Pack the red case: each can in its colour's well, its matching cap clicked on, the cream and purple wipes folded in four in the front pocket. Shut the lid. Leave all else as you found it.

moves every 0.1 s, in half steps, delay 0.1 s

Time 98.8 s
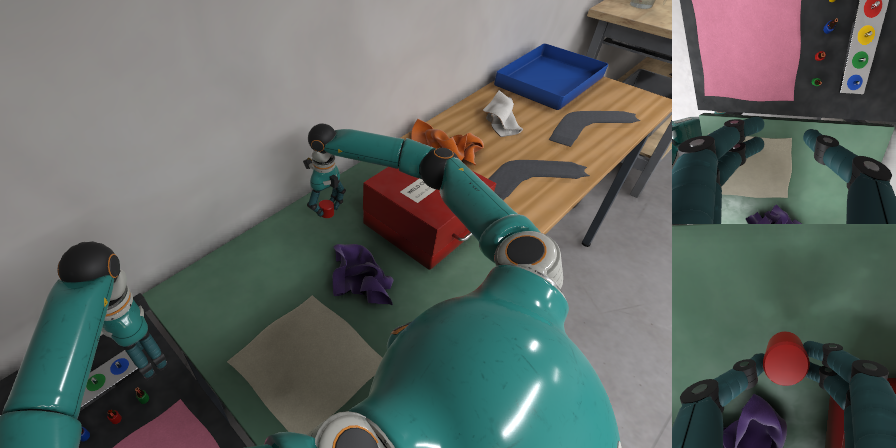C545 R485723484500600501572500569033t500476645i512527646m488524646e555667456 L413681350500600500431500572039t500529646i512472647m488472647e425631276

R483534466
R493536484
R499536494
R500522500
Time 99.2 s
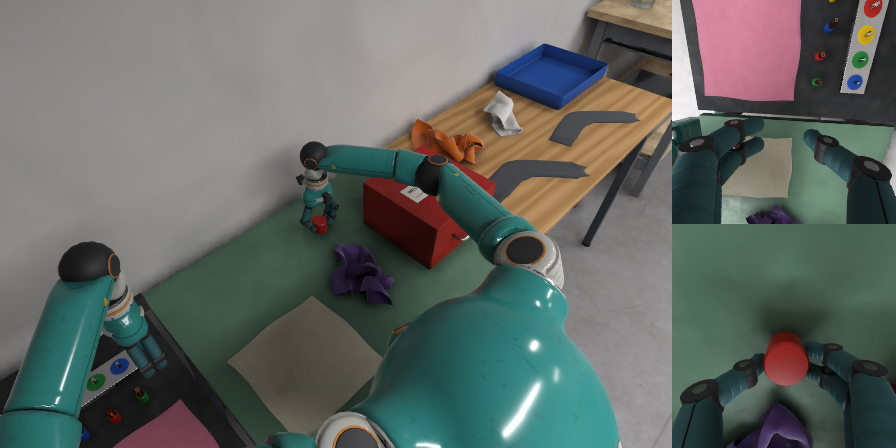C545 R481731478500600500572500569033t500476645i512527646m488524646e553671455 L413681350500600500431500572039t500529646i512472647m488472647e425631276

hold
hold
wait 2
Rt500511497i500490498m500492498
Rt500501500i500499500m500499500
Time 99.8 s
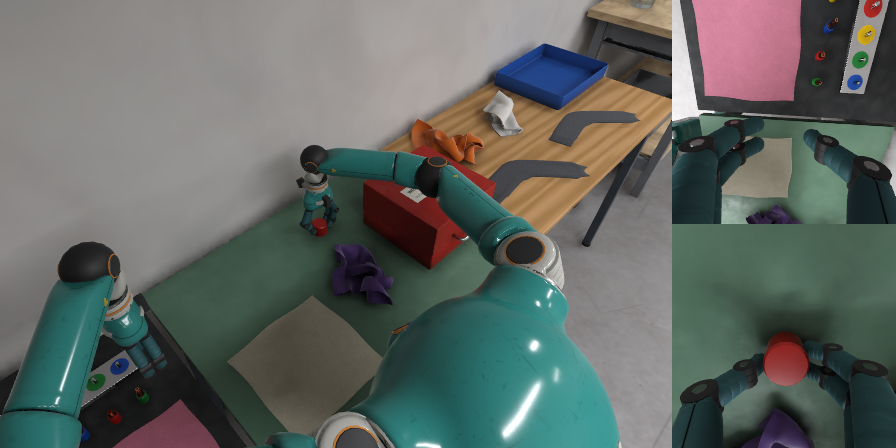C545 R481732478500600500572500569033t500476645i512526646m488524646e553672455 L413681350500600500431500572039t500529646i512472647m488472647e425631276

Rt500499500i500501500m500501500
Rt500498500i500503500m500503500
Rt500497500i500503500m500504500
Rt500492500i500507500m500508500
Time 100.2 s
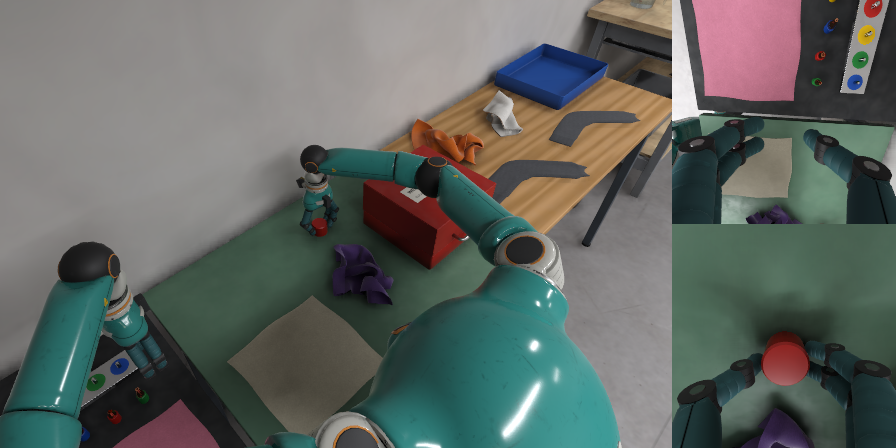C545 R481733478500600500572500569040t500472645i512530647m488527646e553672455 L413681350500600500431500572039t500529646i512472647m488472647e425631276

Rt500491500i500507500
Rt500494500i500504500
Ri500501500
hold
